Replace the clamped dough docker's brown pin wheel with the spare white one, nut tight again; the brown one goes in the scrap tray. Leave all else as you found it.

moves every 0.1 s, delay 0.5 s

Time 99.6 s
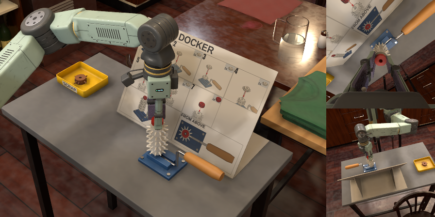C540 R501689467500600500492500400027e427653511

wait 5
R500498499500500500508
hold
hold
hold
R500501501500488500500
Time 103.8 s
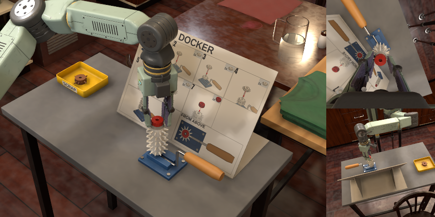C540 R501689467500600500414500450036e422642509

hold
R500500500500500500500
hold
hold
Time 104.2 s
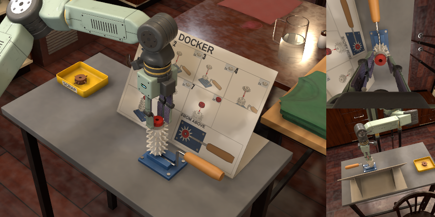C540 R501689467500600500425500434036e422640508

hold
R500500500500500500497
R500500500500500500497
R500500500500500500497
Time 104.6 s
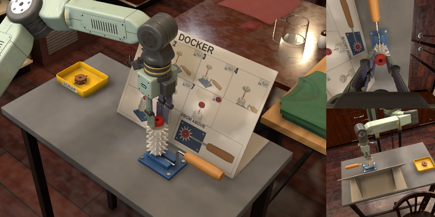C540 R501689467500600500425500434028e422640508

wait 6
R500501500
hold
hold
R500501500500522500500e504511504
R499501500500545500500
R500501500500556500500
R500501500500557500500
R500501499500556501500
R500501499500557501500e509520504
R499501499500557500500
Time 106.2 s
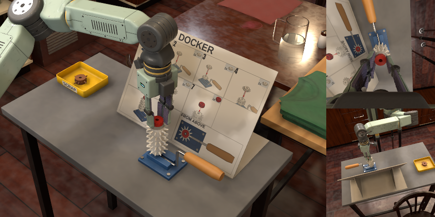C540 R501689467500600500409500459028e423644509

R499501499500557500500e501506502
R499501499500556500500
R499501499500556501500e502503500
R499501499500557501500e500499500
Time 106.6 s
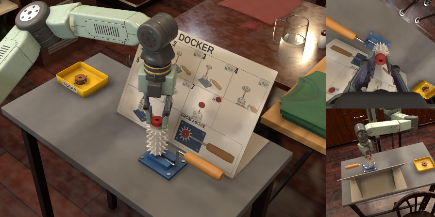C540 R501689467500600500407500537028e426651511

R499501500500556501500
R499501500500557501500e499500500
R499501500500556501500e499497499
R499501500500557501500e499499500
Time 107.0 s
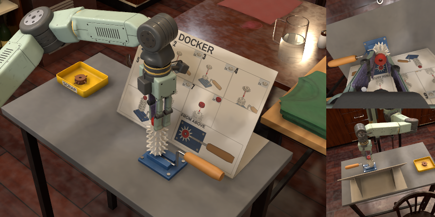C540 R502689467501600500463500593028e427653511

R499501500500557501500e499498500
R499501500500557501500
R499501500500556500500e500500500
R499501501500558500500e499499500
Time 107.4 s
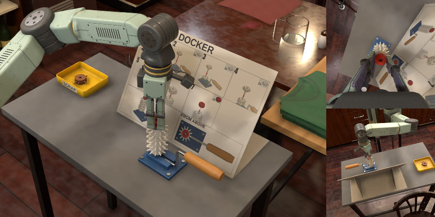C540 R502689467500600500540500592028e427653511

R499501501500556500500
R500501501500556501500e500499500
R500501501501556500500
R500501500501556500500e501502500
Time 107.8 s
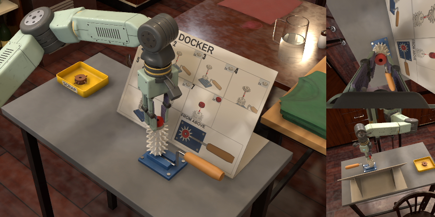C540 R501689466500600500594500534028e427653511

R500501501500557500500e499497499
R500501500500555500500
R500501500500556500500e498497500
R501501500500556500500e500500500
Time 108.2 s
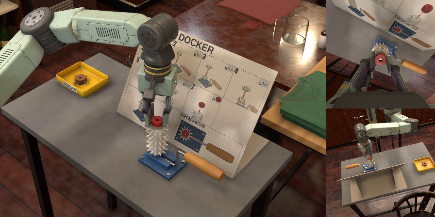C540 R501689466500600500590500456028e427653511

R501501500500553500500
R501501500500534500500
R501501500500514500500
hold
